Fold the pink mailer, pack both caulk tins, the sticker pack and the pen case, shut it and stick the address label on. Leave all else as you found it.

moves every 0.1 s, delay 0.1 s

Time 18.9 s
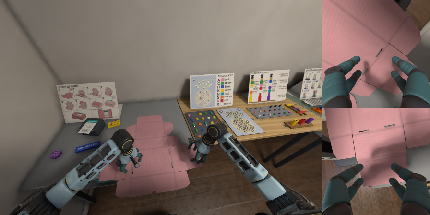C541 R545650321465594496505506600051t519468631i519536632m481535631r481465631e594607252 L461650312497600498417497445066t519540631i519458631m481458631r481541631e409605260

R504499487502508514500t500512500i500488500m500488500r500512500 L543506496501541497500m500501500
R504499487502508514500t500513500i500487500m500487500r500513500 L531519497501530498500t500502500
R504499487503508514500t500511500i500487500m500487500r500513500 L518530498500518499500
R503499487504508513500t500506500i500487500m500488500r500512500 L507532498500507499500
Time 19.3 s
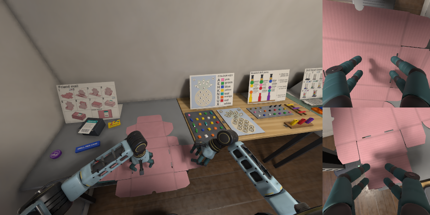C541 R546650317450586503514505599023t519483631i519522632m481521631r481479632e595608241 L474654311499600500401499485063t519540631i519461631m481461631r481540631e415605264

R503500486504507513500t500504500i500493500m500494500r500506500 L502526498
R503501485504508513500t500501499i500496499r500503499 L499516499
R503502485504508513500t500505498i500494497m500494497r500506497
R503503486504508513500t500501500i500497500m500498500r500502500 Lm500498500
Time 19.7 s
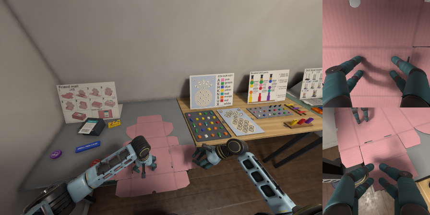C541 R547649313437577512522503597008t519489631i519513631m481513631r481487631e592608230 L476660311500600500401500489063t519540631i519461631m481461631r481540631e416606264

R502505486504508513500 Li500498500
R502506485504508513500i500500501
R501507484504508513500
R500509482505508513500 Li500498501m500497501r500500501
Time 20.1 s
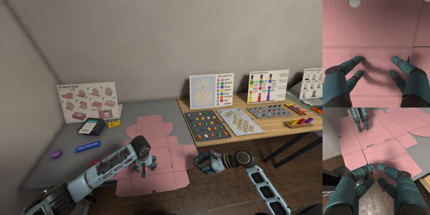C541 R547651309428565523531502595005t519489631i519511631m481511631r481489631e587608219 L475660312500600500401500489063t519540631i519461630m481461631r481540631e415606264

R500511481506508513500 Lt500500501
R499514479506508512500 Li500497501
R498516478505507512500 Lm500496501
R497518479505507511500 Lt500500501
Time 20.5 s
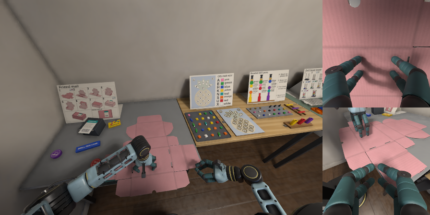C541 R547654303422553533539501592005t519489631i519511631m481511631r481489631e581608211 L475660312500600500401500489063t519540631i519461631m481461631r481540631e416606265

R497519480505506510500
R496520484505505509500 Li500497501
R495520490504504507500
R495520496503503506500 Lm500496501
